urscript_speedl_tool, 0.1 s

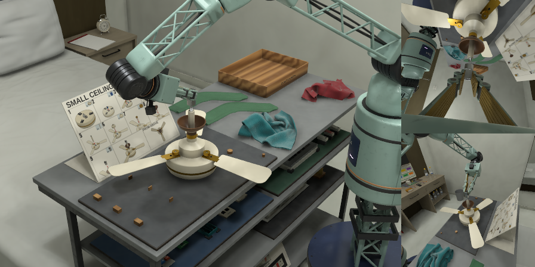R -40 770 1550, 47 49 73, -84 0 54, 21. Base. Camera 1885, 0 51 86, 100 0 0

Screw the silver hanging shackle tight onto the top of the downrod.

speedl(in_tool([0.003, 0.002, 0.005, 0.00, 0.00, 0.00]), a=5)
rq_move(242)
set_base([0.000, 0.000, 0.00])
